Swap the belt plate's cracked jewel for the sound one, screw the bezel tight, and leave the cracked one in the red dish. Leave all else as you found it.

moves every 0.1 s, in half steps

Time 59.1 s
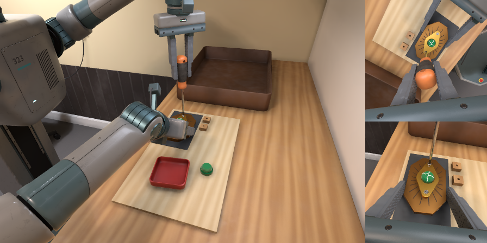C536 R495608391523563574595500470088e427570275 L499569405500600501413500451033e469504485

L496504500500352500500e479462488
L496504498500352500500
L498504498500354500500
L498504498500354500500
L500504498500354500500e474460478
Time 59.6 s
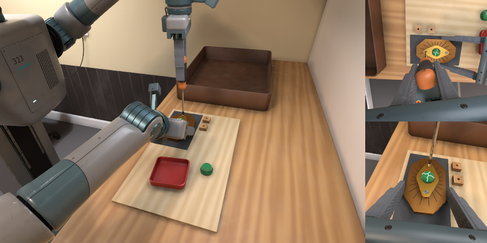C536 R495608391523563574595500470088e427570275 L499569405500600500499500400033e464495482

L500504498500352500500
L500504500500352498500
L500504500500352498500
L502504502500360498500
L502504502500400500500
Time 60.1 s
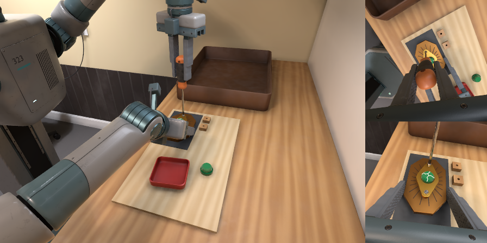C536 R495608391523563574595500470088e427570275 L499569404500600500585500448033e457486477

L500504502500444500500
hold
hold
hold
hold
L500496504
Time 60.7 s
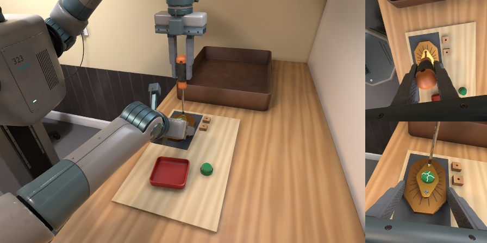C536 R495608391523563574595500470088e427570275 L499569404500600501595500470033e456484476

L500488504500506500500
L498488504500546500500
L496488502500590500500
L494494503500624500500e530538521
L496498504498638500500
